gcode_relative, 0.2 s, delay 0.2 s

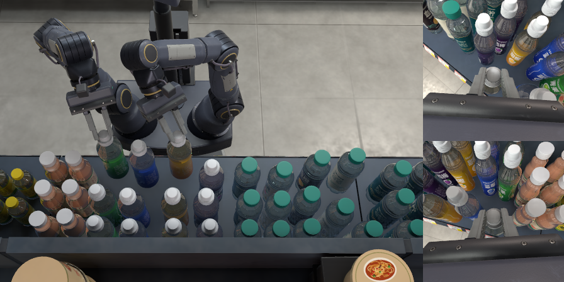R 376 -134 1492, 61 21 -77, 32 -95 0, 26. L 376 55 1492, 53 37 -77, 57 -82 -1, 26. Base. Camera 915 130 2553, -44 1 -90, 0 100 1

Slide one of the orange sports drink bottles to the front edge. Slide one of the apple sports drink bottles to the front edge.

T1 G91 G1 X0.0 Y0.0 Z0.0 A0.0 B0.0 C0.0 S53.1
T2 G91 G1 X-0.4 Y-0.1 Z0.5 A0.0 B0.0 C0.0 S52.9
